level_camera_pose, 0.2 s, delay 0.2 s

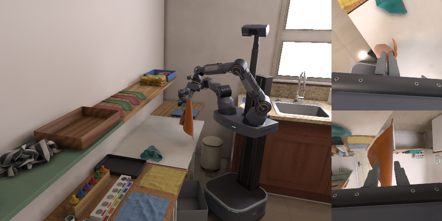R 183 690 1999, 11 40 -91, 99 -1 12, 30. L 191 530 1805, -33 91 -24, -58 0 81, 3. Base. Camera 1670, 0 33 94, 100 -1 0
R546673750511540409599499512030 L548632701467591476442500581003 B500500500

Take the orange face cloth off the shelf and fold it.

R546674750516540409599499517030 L548632702454587484466500594000
